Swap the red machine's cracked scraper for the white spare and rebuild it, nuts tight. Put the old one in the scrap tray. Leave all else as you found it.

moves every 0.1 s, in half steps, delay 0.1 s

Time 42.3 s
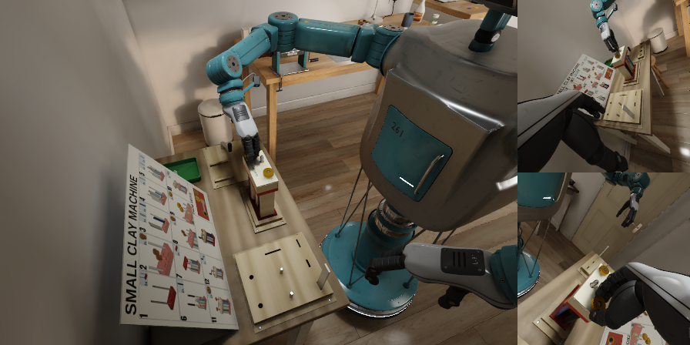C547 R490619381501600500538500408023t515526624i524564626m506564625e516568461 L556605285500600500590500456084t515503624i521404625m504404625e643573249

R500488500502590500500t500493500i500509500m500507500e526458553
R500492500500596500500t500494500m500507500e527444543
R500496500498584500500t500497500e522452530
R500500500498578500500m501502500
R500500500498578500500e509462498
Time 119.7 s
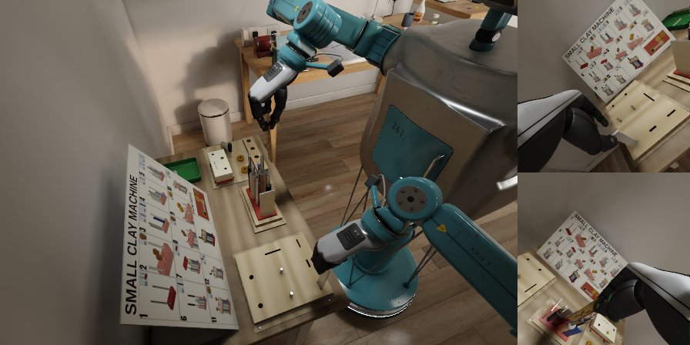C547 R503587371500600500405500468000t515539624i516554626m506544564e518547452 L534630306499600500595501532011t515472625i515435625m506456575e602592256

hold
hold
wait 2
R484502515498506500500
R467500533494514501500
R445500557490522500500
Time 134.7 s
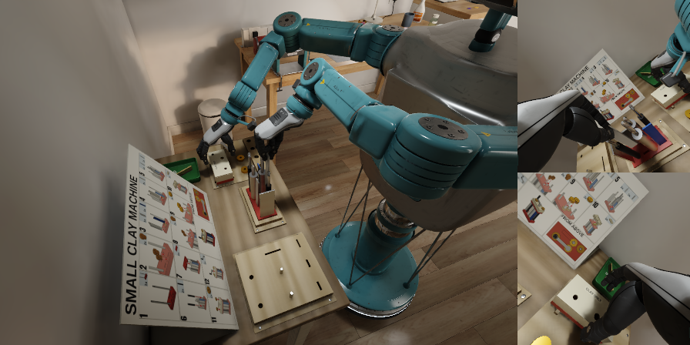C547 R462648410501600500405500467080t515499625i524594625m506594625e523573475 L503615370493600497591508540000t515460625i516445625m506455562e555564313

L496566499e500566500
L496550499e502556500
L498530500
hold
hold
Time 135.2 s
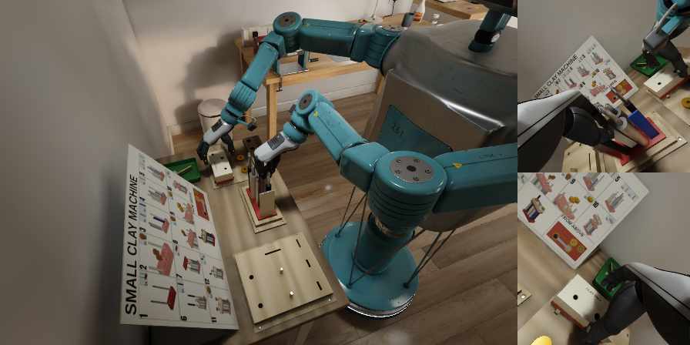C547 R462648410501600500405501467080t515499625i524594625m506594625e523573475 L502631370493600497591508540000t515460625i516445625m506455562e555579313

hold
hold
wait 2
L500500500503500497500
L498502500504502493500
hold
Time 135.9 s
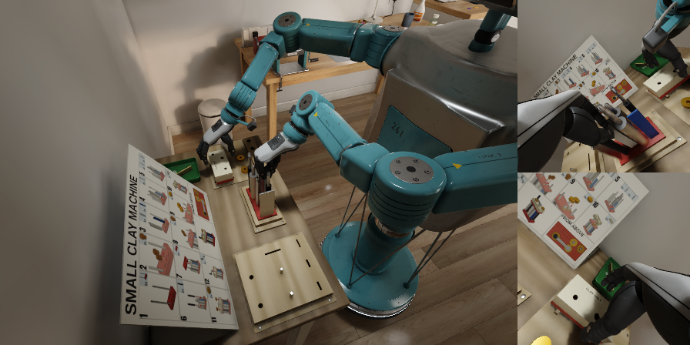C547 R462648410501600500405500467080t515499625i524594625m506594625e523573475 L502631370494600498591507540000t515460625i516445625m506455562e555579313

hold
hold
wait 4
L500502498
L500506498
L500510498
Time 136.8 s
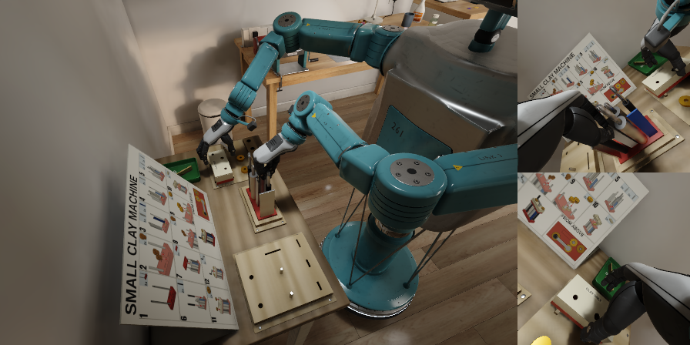C547 R462648410501600500405500467080t515499625i524594625m506594625e523573475 L502631370496600499592504540000t515460625i516445625m506455562e555579312

L500512498
L500512500
L500512500
L500512500e501516502
L500508500e502516500
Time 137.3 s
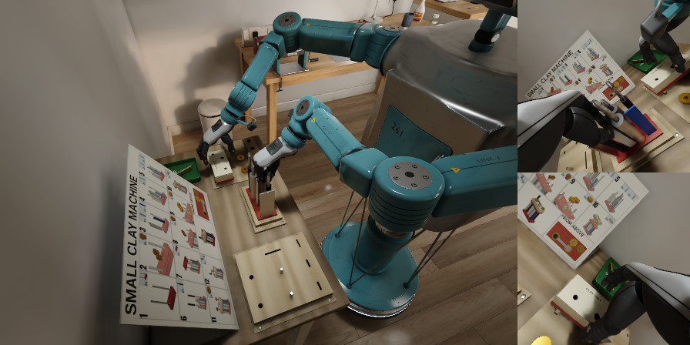C547 R462648410501600500405500467080t515499625i524594625m506594625e523573475 L502634370496600499592504540000t515460625i516445625m506455562e555581312

L500504500
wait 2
Lt502494498i501505498
Lt500498500i500501500
Lt500501500i500499500
Lt500502500i500499500
Lt500502500i500499500
Lt500503500i499498500
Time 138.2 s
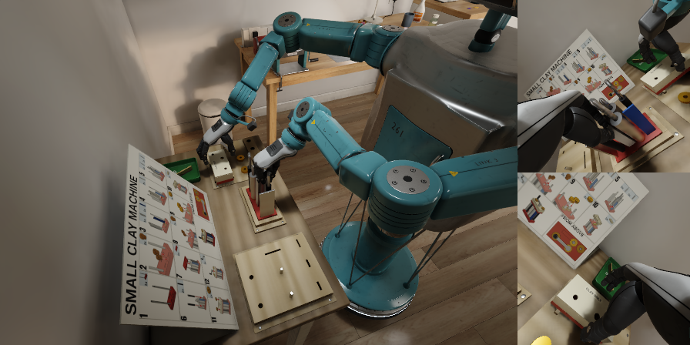C547 R462648410501600500405500467080t515499625i524594625m506594625e523573475 L502635370496600499592504540000t515461625i516444626m506455562e555583312

Lt500506500i499495500m500500502
Li499496500m500501505
Lt500503500i500498500m500503506
Lm500500505
L500496500m500500503
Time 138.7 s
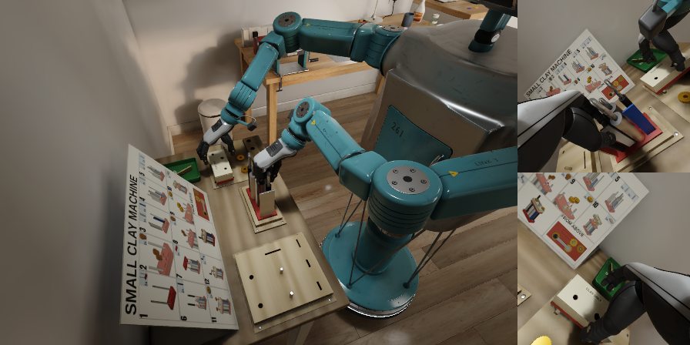C547 R462648410501600500405500467080t515499625i524594625m506594625e523573475 L502635370496600499592504540004t515467625i515439626m507456567e555583312

L500480500m500500502
L500462500t500501500i499499500m500500502
L500440500m500500502
L500424500t500502500i500498500m500500502e496454501
L500418500m500500502e498434501
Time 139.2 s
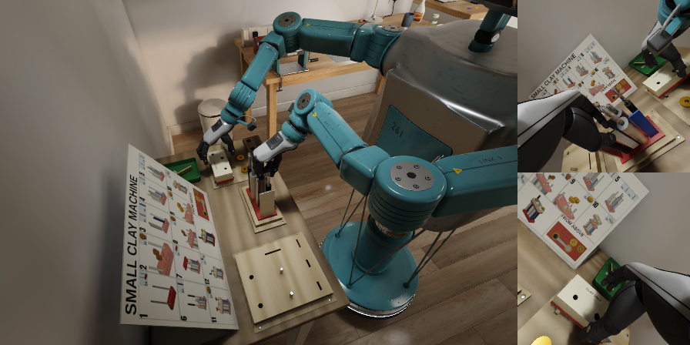C547 R462648410501600500405500467080t515499625i524594625m506594625e523573475 L502627370496600499592504540005t515468625i515439626m507456571e555580312

L500424500m500500502e500432502
L500440500m500500502e501444504
L500460500e504452501
L500478500
hold
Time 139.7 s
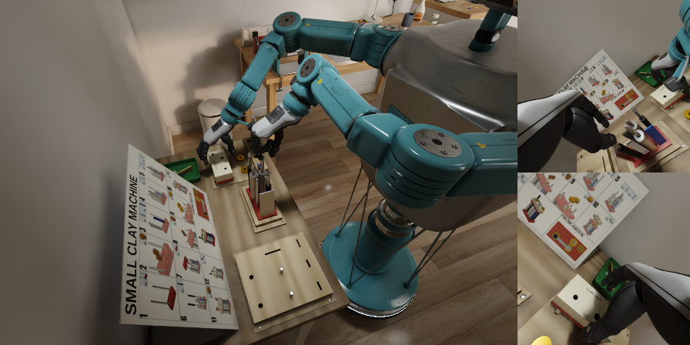C547 R462648410501600500405501467080t515499625i524594625m506594625e523573475 L502610370496600499592504540007t515469625i516437626m507457574e555564312

hold
R498502500t500499500 L500500498t500499500i499501500
R498516500 L510500482500504500500t500502500i499499500
R499532498501500502500t500507501i500496501m500496500 L523498462500510500500
R499542498t500501500i500498500m500498500 L540498435500518498500t500504500i500496500
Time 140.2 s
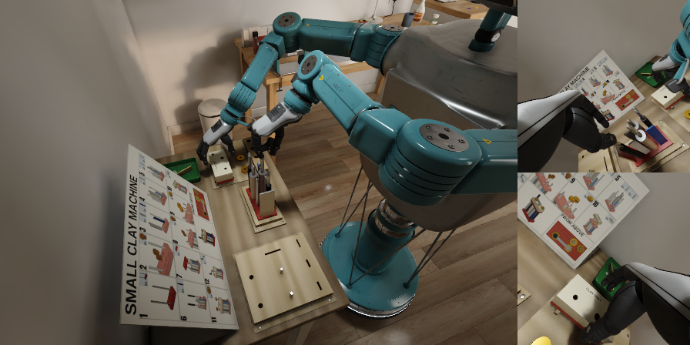C547 R462650410501600500405501467081t515498625i524594625m506594625e522574474 L503609369496600499592504539006t515469625i515438626m507457574e556563310

R499544498t500502500i500496500m500495500 L553496414500526498500t500501500i500499500
R500542500t500500499 L562494402500530498500t500504500i500495500e557498372
R500536500i500497500m500495500 L567494399500530498500t501501500i500499500e573498371
R500522500t500502500i500496500m500495500 L567494397499530496500t501506500i500494500e586504378
Rt500504500m500495500 L566496394499530496500t500501500i500499500e604508383
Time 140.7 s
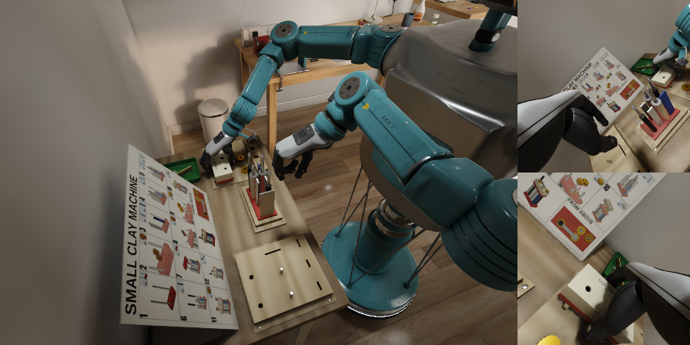C547 R462661409500600501405500467072t515502625i524589626m506588625e521579471 L517608346496600500598504517013t515473625i515433626m507457574e568563281

Rt500504500i500496500m500495500 L566496394499530498500t500506500i500494500
Ri500496500m500495500 L567494397500530498500t500500499i500499500
Rt500504500i500496500m500495500 L567494397499530496500t500506500i500494500
Rt500504500i500496500m501500500 L565494396499530496500t500501500i500499500
Rt500504500i500495500 L565494396499532498500t500506500i500494500
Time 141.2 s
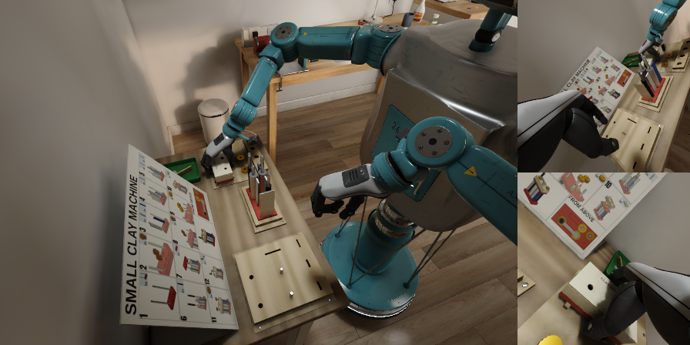C547 R461661409499600500405500467061t515506625i524583626m506582626e521580471 L535606318498600500599502489020t515477624i515429626m507457574e600567254

Rt500504500i500495500 L565494396499530498500t500501500i500499500
Rt500506500i500497500m500496499 L563494400499528498500t500506500i500494500
Rt501518498i499492499m499490498 L556496408499526498500t500501500i500499500
Rt502530495i499485498m499485497 L544496428498522500500t500506500i500494500
Rt502533493i499483497m499484496 L530498452498516500500t500505500
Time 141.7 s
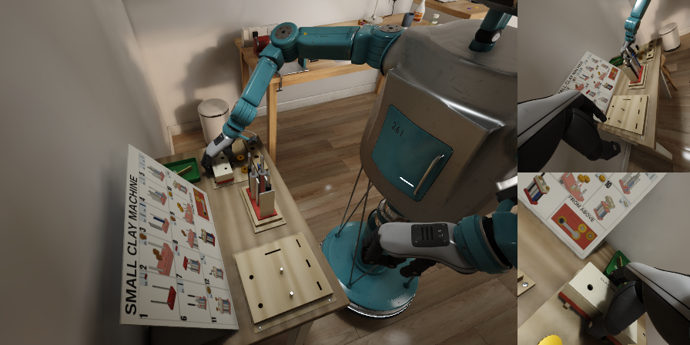C547 R462662409500600500405500467055t515510625i524580626m507581625e521580471 L552605292500600500593500463028t515483625i515423626m507457574e637570248

Rt502534493i499481497m500482496 L514500477
L504500493500502498500
hold
hold
R500480500
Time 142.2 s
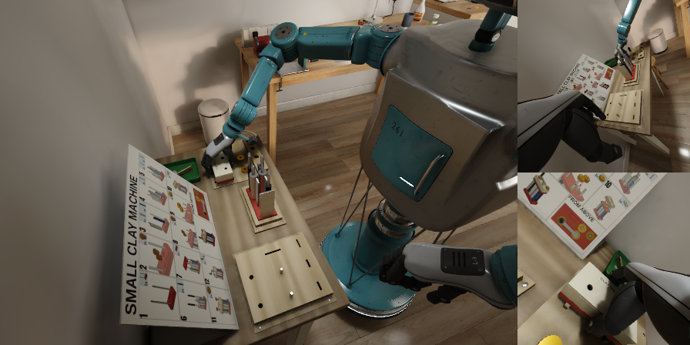C547 R462662409500600501405500468053t515511625i524579626m507579625e521580471 L556604285500600500590500456035t515488625i515419626m507457574e643570249

R500458500
R500440498
R503432497
R506418493t503535492e505460512
R511406488e507456512
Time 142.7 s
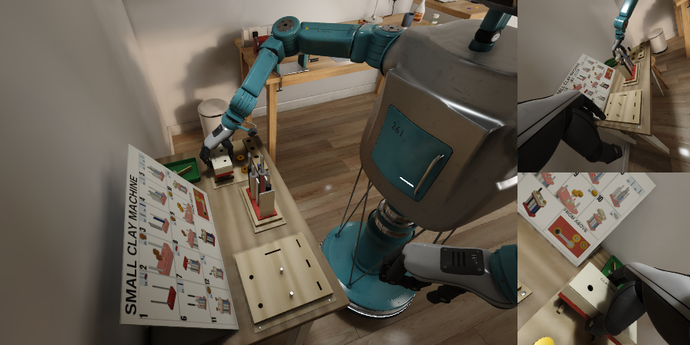C547 R462651409499600500405500467053t515511625i524579626m507579626e522575474 L556604286500600500590500457035t515488625i515419626m507457574e643570249

R516394483e508456510
R519386480e508452508
R520382478
R522388476
R533412465
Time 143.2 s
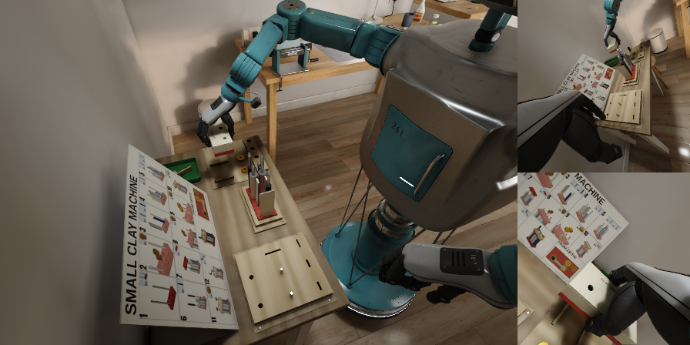C547 R466623405499600500405499468053t515511625i524579626m507579626e524563476 L556604286500600500590500457035t515488625i515419626m507457574e643570249

R546438451
R563468433e487470466
R576488419e479476450
R582498414e477478441
R582502414t504535492e476480429
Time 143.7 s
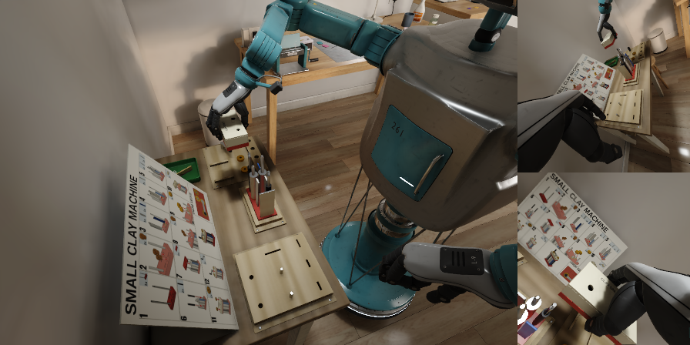C547 R480609390499600500405499467053t515511625i524579626m507579626e522555469 L556604286500600500590500457035t515488625i515419626m507457574e643570249

R571504424e480482429
R558506438
R535516463
R516524483
R505518495
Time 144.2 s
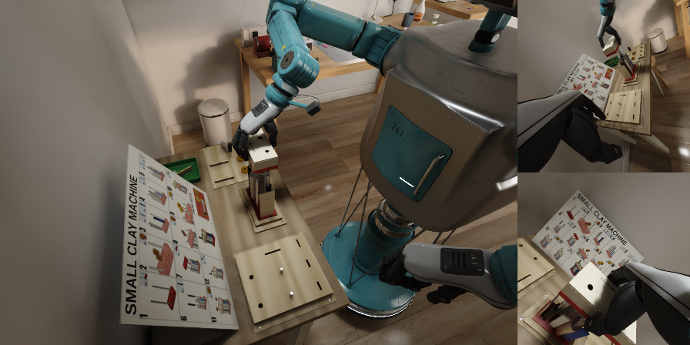C547 R497612372499600500405500468053t516511625i524579626m507579626e516553452 L556604285500600500590500457035t515488625i515419626m507457574e643571249

hold
hold
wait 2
R500500500
R498504500503500503500
R498508500
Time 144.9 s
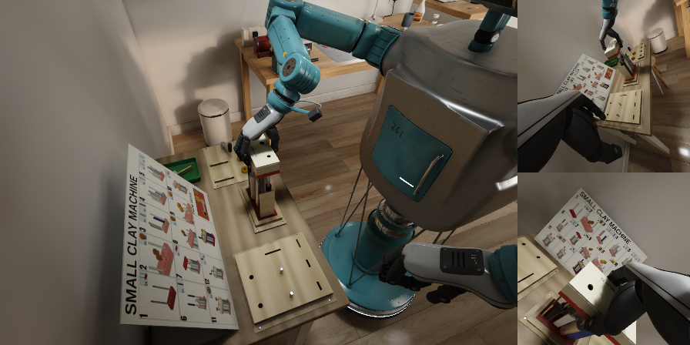C547 R497614371500600500405500467053t516511625i524579626m507579626e516554452 L556604286500600500590500457035t515488625i515419626m507457574e643571249

R498510500
R500510500502500500500
R500510500
R500508500
R500508500
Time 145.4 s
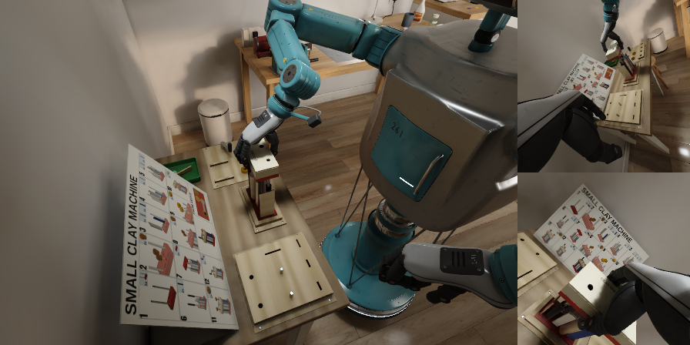C547 R497617371498600503405499467053t516511625i524579626m507579626e515555450 L556604286500600500590500457035t515488625i515419626m507457574e643571249

R502510500
R502510500
hold
hold
hold
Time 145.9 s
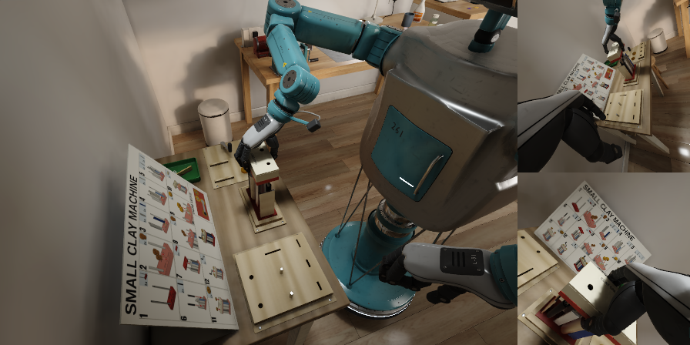C547 R497620371498600503405499467053t516511625i524579626m507579626e515556450 L556604286500600500590500457035t515488625i515419626m507457574e643571249

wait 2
R500500500
R500502500
R500504498
R500504498
R500506500
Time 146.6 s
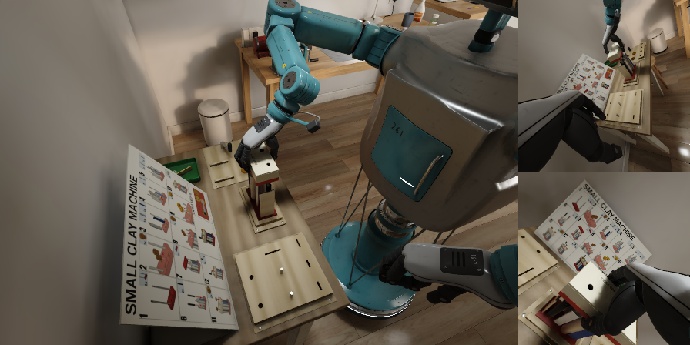C547 R497620371498600503405499467053t516511625i524579626m507579626e515557450 L556604286500600500590500457035t515488625i515419626m507457574e643571249

R500508500
R500508500
R500508500
R500510500
R500510500
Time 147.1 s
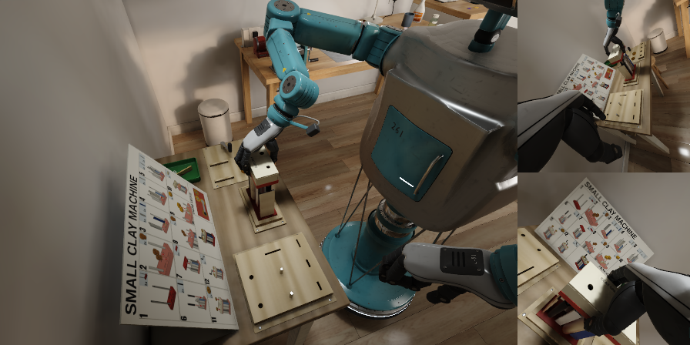C547 R497623371498600503405499467053t516511625i524579626m507579626e515558450 L556604286500600500590500457035t515488625i515419626m507457574e643571249

R500510500e500498500
R500508500
R500508500
R500510500
R500510500 L500500500
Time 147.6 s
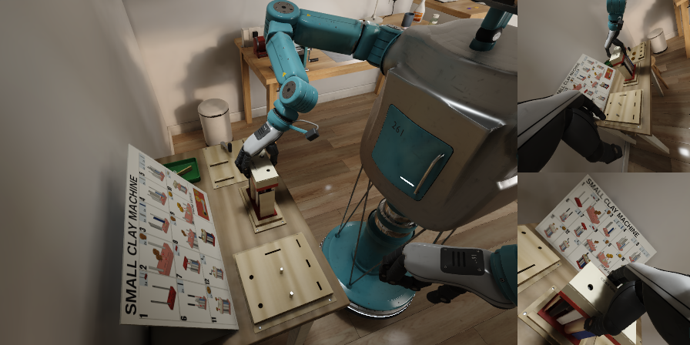C547 R497626371498600503405499467053t516511625i524579626m507579626e514559449 L556604286500600500590500457035t515488625i515419626m507457574e643570249

R500510500
R500510500t502534492i498482496m499483495
R500510500
R500508500
R502508500
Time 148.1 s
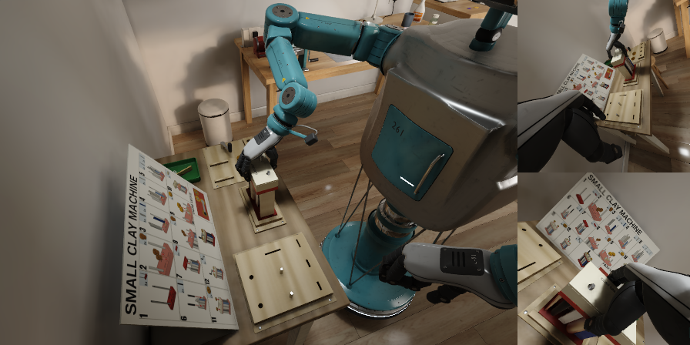C547 R497629371498600503405499467053t516511625i524579625m507579625e514561449 L556604286500600500590500457035t515488625i515419626m507457574e643570249

R502506500
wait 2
R500502500t501523497i499488499m499489498
Rt500505500i500497500m500497500
Rt500499500i500501500m500501500
Rt500499500i500501500m500501500
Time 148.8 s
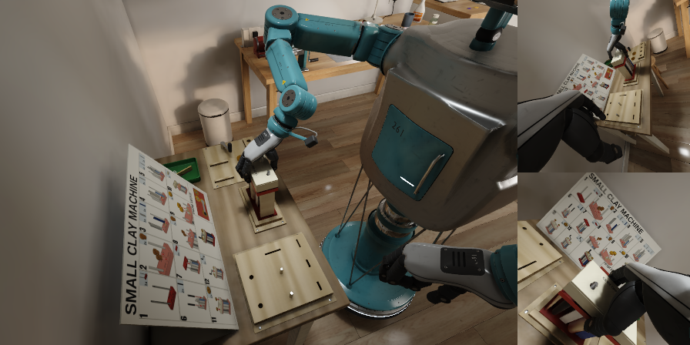C547 R497630371498600503405499467055t516509625i524580626m507580626e514562449 L556604286500600500590500457035t515488625i515419626m507457574e643570249

Rt500499500i500502500m500502500
R500502500t500498500i500502500m500502500
Rt500495500i500507500m500507500
Rt500495500i500508500m500508500
Rt500497500
hold
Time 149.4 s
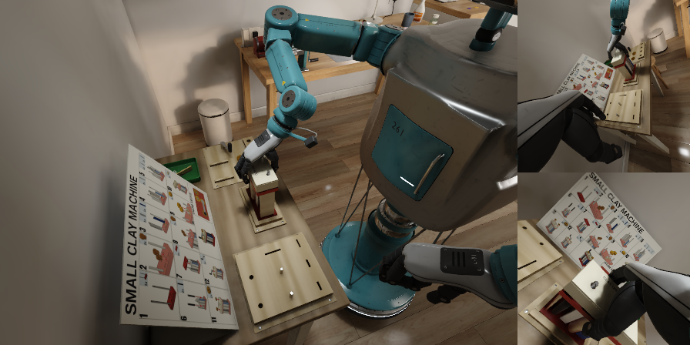C547 R497631371498600503405499467068t516504625i524587626m507587626e514562449 L556604286500600500590500457035t515488625i515419626m507457574e643570249

R500494500t499501500
R500474500498500500500
R500452500
R500432500e508460508
R499428498499500498500e511456507 Le499500498
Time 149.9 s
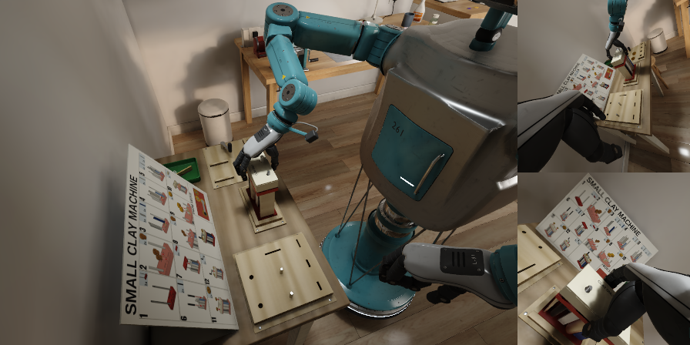C547 R497626371498600502405499467070t515504625i524590626m507590626e514560450 L556604286500600500590500457035t515488625i515419626m507457574e643570249

R493444486
R486466470t500499500
R475488449
R467498433498500500500
R468504433
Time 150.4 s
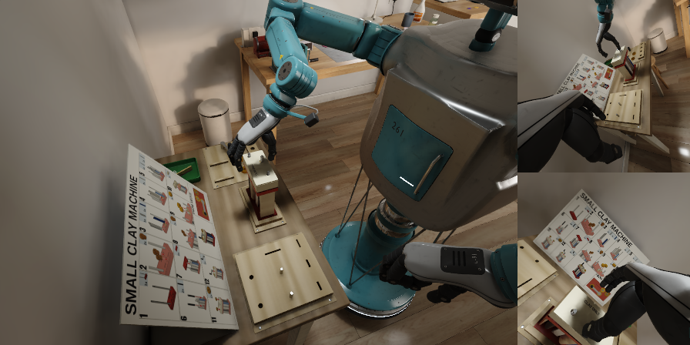C547 R494613365500600501405500467071t515504625i524590626m507590626e515553445 L556604286500600500590500457035t515488625i515419626m507457574e643570249

R475510449498500500500
R486522472
R496528491
R500520500
hold
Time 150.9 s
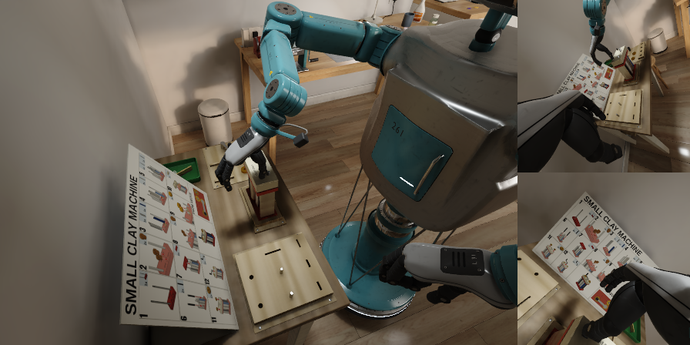C547 R488617354500600500405501467071t515503625i524590626m507590626e514557435 L556604286500600500590500457035t515488625i515419626m507457574e643570249

hold
hold
R500504500
R500508500
R500512500
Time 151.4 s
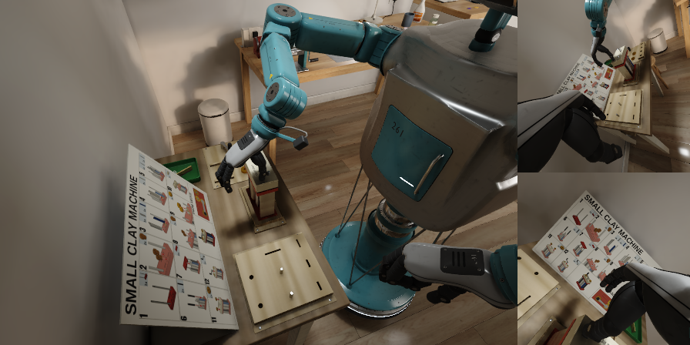C547 R488619354500600500405500467071t515503625i524590626m507590626e513557435 L556604286500600500590500457035t515488625i515419626m507457574e643570249

R500512500e500500500
R500512500e500498498
R500512500
R500500500
hold
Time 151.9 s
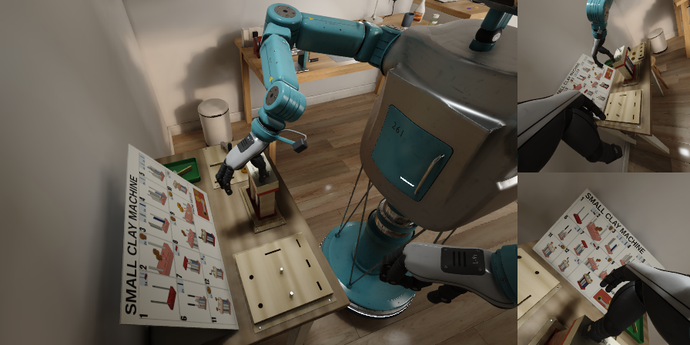C547 R488620354501600500405500467071t515503624i524590626m507590626e513558434 L556604286500600500590500457035t515488625i515419626m507457574e643570249

hold
hold
hold
Rt501501500
hold
